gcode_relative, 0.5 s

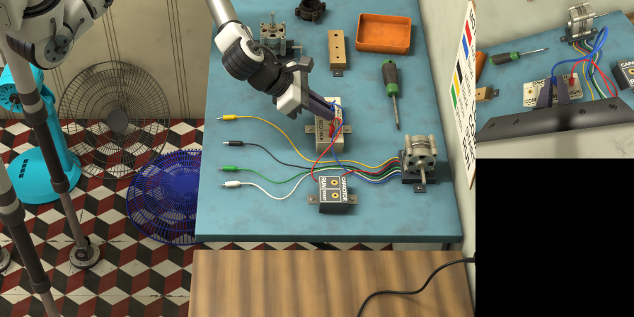R 824 -89 74, 77 -2 -64, -3 -100 -1, 10. Camera 684 -1260 1238, -3 67 -74, 100 0 -4

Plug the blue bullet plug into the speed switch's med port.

G91 G1 X-0.8 Y0.6 Z-5.3 A0.0 B0.0 C0.0 S0.2
